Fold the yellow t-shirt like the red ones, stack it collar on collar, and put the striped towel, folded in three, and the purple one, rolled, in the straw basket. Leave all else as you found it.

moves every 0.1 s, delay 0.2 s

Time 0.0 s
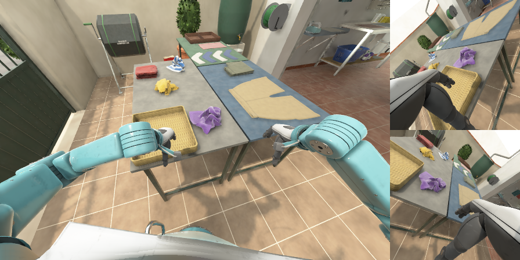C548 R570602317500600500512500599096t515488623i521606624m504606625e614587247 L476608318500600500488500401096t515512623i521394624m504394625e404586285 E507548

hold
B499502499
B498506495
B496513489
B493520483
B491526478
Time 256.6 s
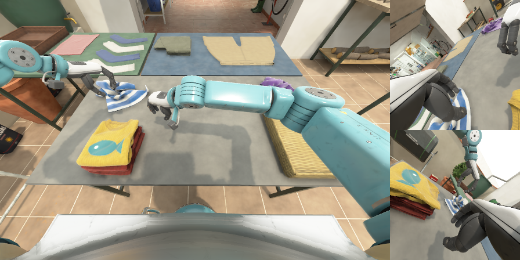C556 R466598332482597517417476550036t516521624i521572625m504572625e568559301 L413586354507599512448514416036t515478624i521427625m504427625e372544261 E500556

R501500500 L501500500
R503500500500501500500 L503500500 B500501501
R506500500 L506500501500501500500 B501502503
R508500499500501500500 L509500501 B502504505
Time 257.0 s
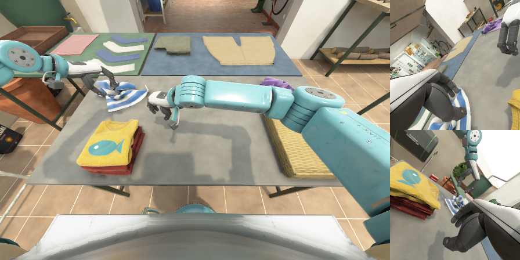C556 R466598332482597517417476550036t516521624i521572625m504572625e568559301 L413586354507599512448514416036t515478624i521427625m504427625e372544261 E500556

R510500499500501500500 L512500502500501500500 B503505506
R513500499500502499500 L515500502500502500500 B503507508
R516500498500502500500 L517500502500502500500 B503508509
R518501498500502500500 L519500502500502500500 B504509510
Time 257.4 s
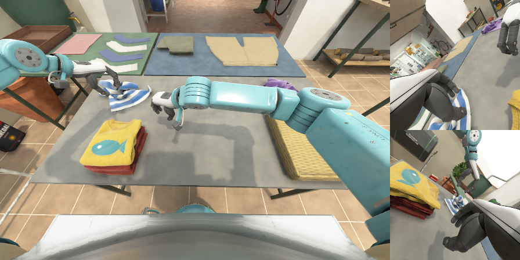C556 R470598332482597517418476552036t516521624i521572625m504572625e571560300 L418586355508599512447514416036t515478624i521427625m504427625e373544263 E500556

R520501497500502500500 L523500502500503500500 B504509511
R523500497500503500500 L526500502500503500500 B505510513
R525500496500503500500 L527500502500503500500 B505512514
R525500496500503500500 L528500502500503500500e508498513 B505513515
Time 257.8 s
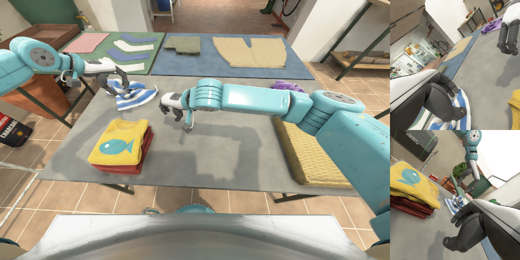C556 R478599331483597518420476554036t516521624i521572625m504572625e579560299 L427586356508599512444514418036t515478624i521427625m504427625e376545267 E500556

R526500496500503499500 L530500502500503500500 B506513515
R529500495500504499500e525496491 L532499501500504500500 B506514516
R530500495499504500500 L533500501500504500500 B506514516
R529500494499503500500 L533500500500504500500 B506514517
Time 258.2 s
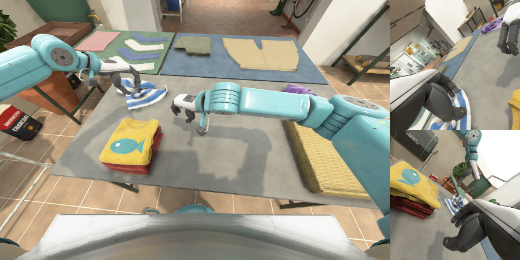C556 R490598329484597519422476558036t516521624i521572625m504572625e589561295 L439586356508599511440514421036t515478624i521427625m504427625e380545273 E500556

R530500493500503500500 L534500499500503500500 B506515517
R531500492500504500500 L535501499500503500500 B507515518
R530500492500504500500 L535501499500504500500 B507515518
R530500492500504500500 L535500498500504500500 B506515517
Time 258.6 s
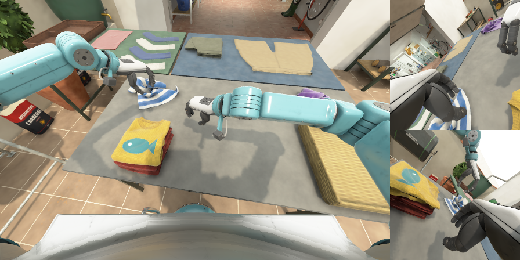C556 R502598327485597519426476562036t516521624i521572625m504572625e600560289 L453586356509599511436514424036t515478624i521427625m504427625e385546280 E500556

R530501492500504500500 L534499498500504500500 B506515517
R529500491500504500500 L533499497500504499500e516498514 B506514517
R527500492499503500500 L531500497500504500500 B506513516
R526500492499503499500 L530500497500503500500 B506513515
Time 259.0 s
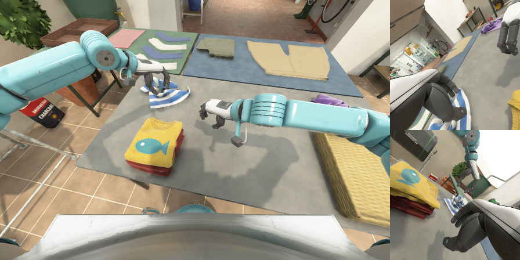C556 R515598323486597521430475567036t516521624i521572625m504572625e611559281 L468586356509599510432514428036t515478624i521427625m504427625e392547287 E500556

R525500491500503499500e519491481 L529500497500503500500 B506513515
R523500491500503500500e518491480 L526500497500503500500 B505512514
R522500492500503500500e516492480 L525500496500503500500 B504511512
R520500493 L524500496 B504510511
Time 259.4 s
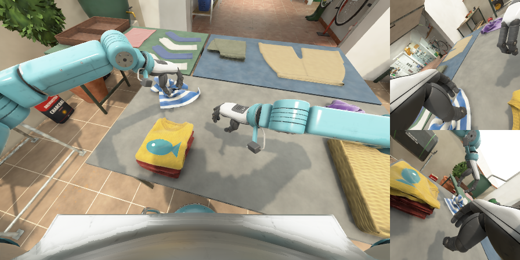C556 R526598319487597521432476570036t516521624i521572625m504572625e620557273 L481586354510599510428514432036t515478624i521427625m504427625e399546292 E500556

R517500493500502500500 L521500497500502500500 B504508511
R515501495500502500500 L517500498500502499500 B504507509
R513500495500502500500 L515500498500502499500 B503507508
R511500496 L512500497 B502506506
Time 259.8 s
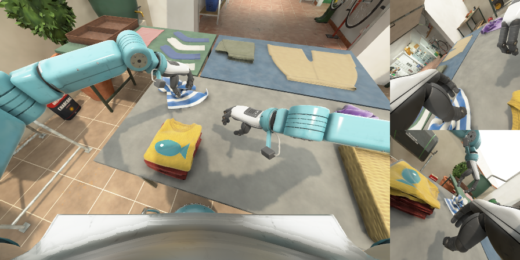C556 R534598316488597521435476572036t516521624i521572625m504572625e626554265 L490586353510599509426514434036t515478624i521427625m504427625e405547295 E500556

R507500496500501500500 L509500498500501500500 B502504505
R505500497 L506500499 B501502503
R504500499 L504500500
hold
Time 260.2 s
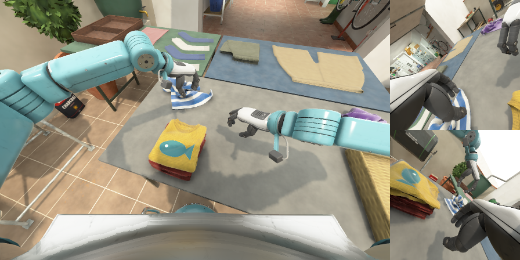C556 R538598315488597522436476573036t516521624i521572625m504572625e628552260 L495586352511599509425514435036t515478624i521427625m504427625e408547297 E500556

R500500500
L500500500
hold
hold
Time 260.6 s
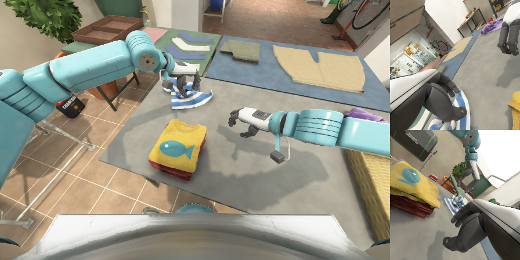C556 R539598315488597522436476573036t516521624i521572625m504572625e628552260 L495586352511599509425514435036t515478624i521427625m504427625e408547297 E500556

R500500505t500497500i500503500m500504500 L498501501500499500500t500502500i500498500m500498500
R500500512500501500500t500496500i500504500m500505500 L496503504500497500500
R499500522500503501500m500504500 L492506507499494501500
R499501530499504501500 L488509510498491501500
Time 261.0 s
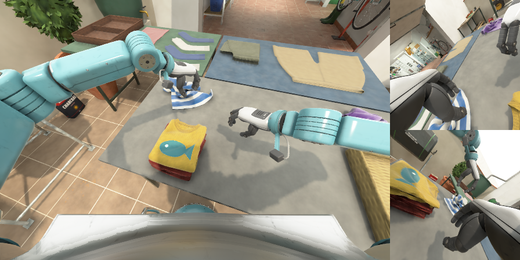C556 R539599316488597522437476573039t515520624i521574625m504574625e628552260 L495586352511599509426514434038t515479624i521427625m504426625e408547297 E500556

R499502539499505501500 L485511512498489502500
R498501545499505501500 L483512514498488502500
R498501547499505502500 L482512515499487502500
R498502546499506502500e483501524 L482513515499487502500
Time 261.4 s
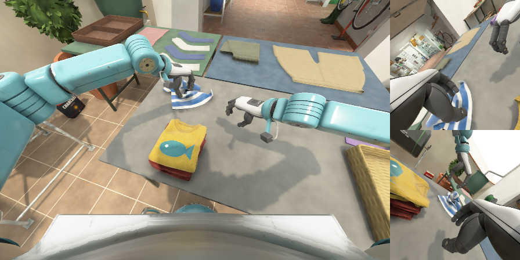C556 R538599330488597521442476577044t515518624i521576625m504577625e624553266 L489590357507599508435511425040t515480624i521425625m504425625e408548297 E500556

R498504546500506501500 L483514513498487502500
R497505546500505501500 L485515512498488501500
R497507545500505501500 L487517512498489501500
R496509545500505500500 L488518511498489501500
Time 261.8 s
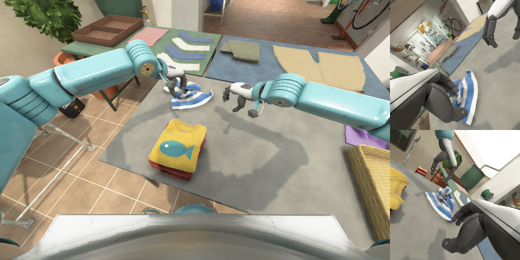C556 R537600350488597520448476582044t515517624i521576625m504577625e617554277 L482596362504600506450507413040t515480624i521425625m504425625e408550297 E500556

R495512545501505500500 L489519509497489501500
R495513544501505500500 L490519509497490501500
R495511540501504500500 L491517508498491501500
R496509534501503500500e473499517 L492515507498493501500e506502502
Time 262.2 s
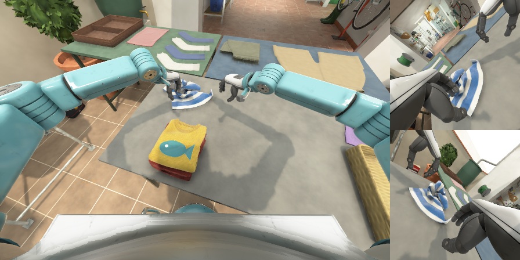C556 R535604369488597521454476586044t515517624i521576625m504577625e606557286 L477603367502600503465503406040t515480624i521425625m504425625e410553297 E500556

R497507524501502499500 L494511505499495501500
R499504515501502499500 L497506503500496501500
R500502507 L499503501
L500501500
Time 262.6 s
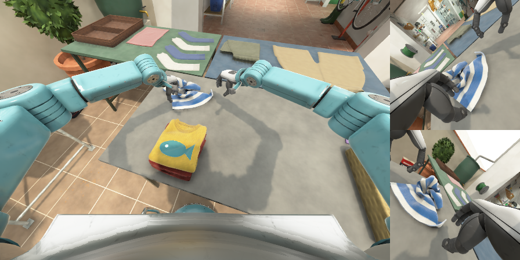C556 R534608382490597521458476587044t515517624i521576625m504577625e595557294 L474609369500600500474501403040t515480624i521425625m504425625e412555297 E500556

hold
hold
hold
R497502502501498500500t500501500i500499500m500499500 L500503501500499500500t501498500i500501500m500501500
R494504506503496499500t500510499i500494499m500497499 L500506503501498500500t501493499i500505499m500503499
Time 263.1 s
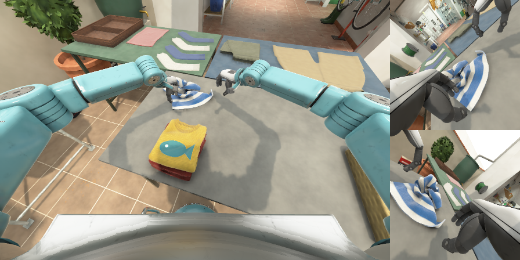C556 R534608383490597522458476588044t515517624i521576625m504577625e593558294 L474610369500600501475501403040t515480624i521425625m504425625e412555297 E500556

R490507511506493498500t500503500i500498500m500498500 L501511505501496499500t500498500i500502500m500501500
R487509515508490497500t500506500i500496500m500498500 L501515506502494499500t500493499i500505499m500503499
R485511516509489497500t501515497i500490498m500494499 L501517506503493500500t500503500i500499500m500501500
R485511516509489497500t500500501i500499500m500500501 L501518506503493500500
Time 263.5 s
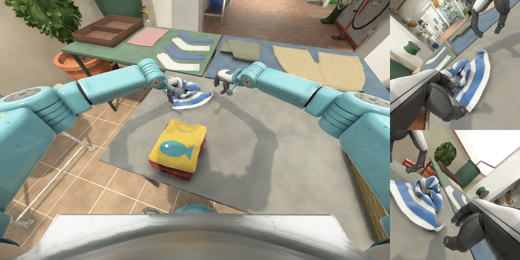C556 R531610386490596527451472583036t515523624i521573625m504575625e590559295 L474613371501600502479502402034t515476624i521428625m504427625e414557298 E500556

R489513514508490497500t500496501m500499501 L500518506502493500500t500504501i500498501
R492515513507491497500m500501501 L500518504502493500500
R495518510506493497500 L500517502502493500500
R497518507504494497500 L500517500502493500500
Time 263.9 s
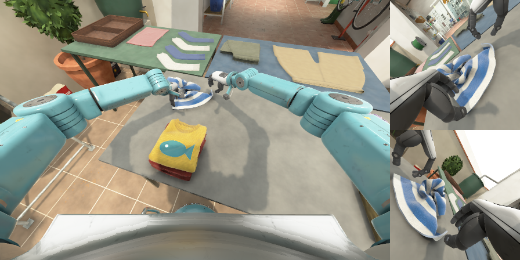C556 R525615393489592537438465570032t516525624i521571625m504573626e581560298 L474621374500600505490505401036t515479624i521428625m504428625e418561297 E500556

R499517505503496498500 L500514499501495500500
R499515504502497499500 L500511499500497500500
R499512503 L500508500
R499510502 L500507500
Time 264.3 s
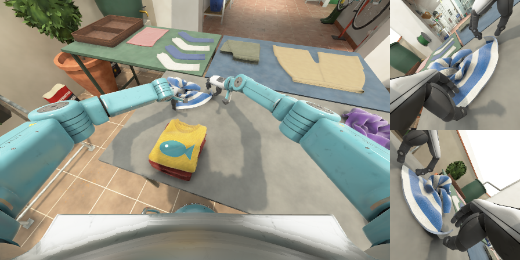C556 R524623396488591541432463564035t515522625i521572625m504573626e571567298 L474627374500600507498507400036t515479625i521428626m504428625e420566297 E500556

R500507501 L500505500
R500505501 L500503500
hold
hold
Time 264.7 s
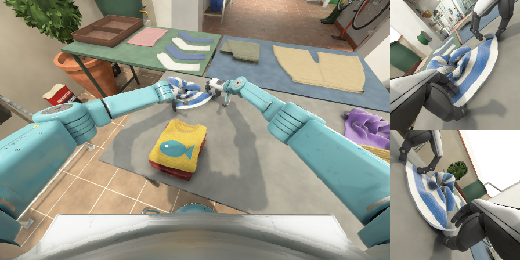C556 R524626397488590541432463563035t515522625i521572625m504573626e563569298 L474630374500600507499507400036t515479625i521428626m504428625e422567296 E500556

hold
R501500499t500507500i500496500m500494500 L500501501t500494500i500506500m500504501
R501501499 L500501502
R501502499t500507500i500496500 L501501502t500494500i500506500m500505501
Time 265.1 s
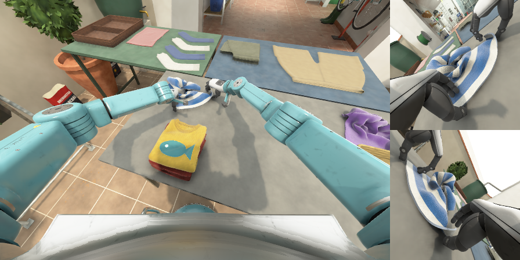C556 R524627397488590541432463563035t515522625i521572625m504572626e562569298 L474630374500600507499507400036t515479625i521428626m504428625e422567296 E500556

R500502499t500506500i500496500m500494500 L500502502t500494500i500507500m500506500
R500501498t500505500i500496500m500494500 Lt500495500i500506500m500506500
R500501498t500505500i500496500m500494500 L500502501t500495500i500507500m500506500
Rt500505499i500495500m500494499 L500502502500499500500t500495500i500507500m500506500
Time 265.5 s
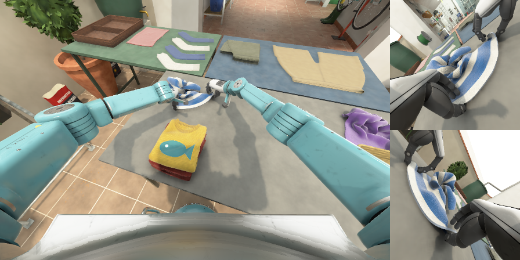C556 R524627396489590541432463563021t516530625i521567625m504565626e563570298 L474630375500600507499507400022t515471625i521435626m504434626e422567297 E500556

Rt499505499i500495500m500494499 Lt500495500i500507500m500506500
Rt499505500i500495500m500495500 L500502501t500494499i500508499m500506499
Ri500495500m500496500 L500502501t500494499i500508499m500506499
Rt500503500i500495500m500496500 L500502501t500494500i500508499m500506500
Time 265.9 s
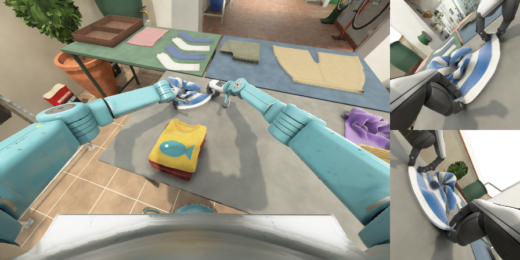C556 R524627396489590541432463563009t515536624i521561625m504558625e565570297 L474630376500600508499508400010t515467625i521442626m504441626e423567297 E500556

Rt500505500i500495500m500495500 L500502501i500503499m500505500
Rt500506500i500494500m500495500 L499503501t500498499i500502499m500505500
Ri500493500m500495500 Lm500507499
Rt500504499i500492499m500493499 Lm500507499
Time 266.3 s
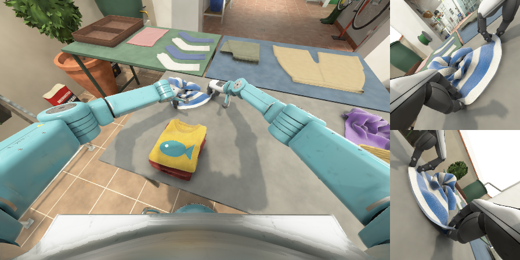C556 R524627396489590541432463563002t515538625i521557626m504554626e565570298 L474629376500600507499507400005t515466626i521446627m504446626e424567297 E500556

Ri500490498 Lt501479494i499513495m501504497
Rt502520493i499486495m500493496 Lt503465487i498521491m501507495
Rt504536485i497478490m501490493 Lt505454478i497527486m501510493
Rt506546476i496472485m501486491 L500503500
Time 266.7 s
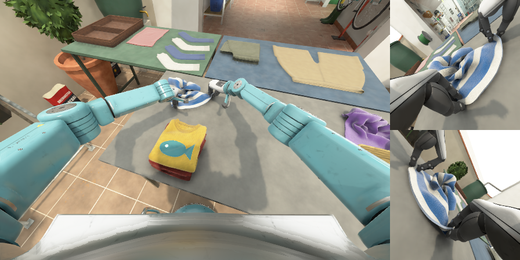C556 R524627396489590541432463563002t515535626i522553627m504550627e565570298 L474630377500600507499507400002t515467625i521450625m504451625e424567297 E500556

hold
hold
R500499500 L500501500e499497501
R501497500m499485491 L500498500e498495502
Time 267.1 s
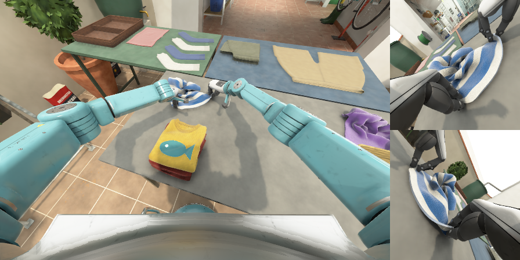C556 R524627396489590541432463563000t515538626i522554627m506551626e565570298 L474630377500600507499507400000t516465625i521450626m506451624e424567297 E500556

R501494500 L500493500
R500490498 L500488500
R501487496500501500500 L499483500501500500500
R502484495499502500500 L499481500502501500500
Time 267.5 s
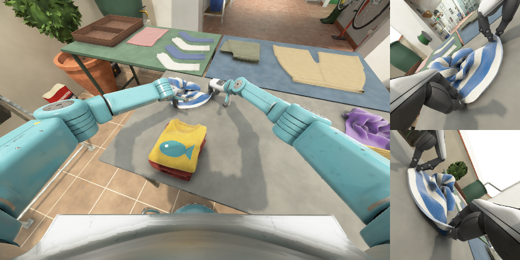C556 R524625396489591541432463563000t515538626i522554627m504551626e567570297 L474627376500600507499507400000t516465626i521450626m506451624e423565297 E500556

R502481494498504502500e525477504 L498478502503501500500
R502478492498506503500e526474503 L498476503504501500500
R503477490497508504500e526482499 L498475503505501500500
R503475490497509504500e524492495 L498474502506502500500
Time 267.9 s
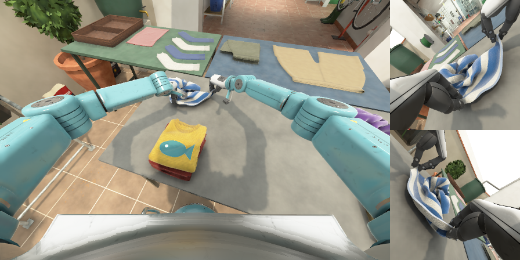C556 R525618394490591540435463566000t515538626i522554627m504551626e577564298 L474619377500599511498511401000t516465625i521450626m506451624e420562298 E500556

R504473491497509504500e521498493 L497473503506502500500
R504471492498509505500e518499493 L497472504507501499500
R505471492499509505500e516500493 L497470505508501499500
R505470492500509505500e515499493 L497469505509502500500
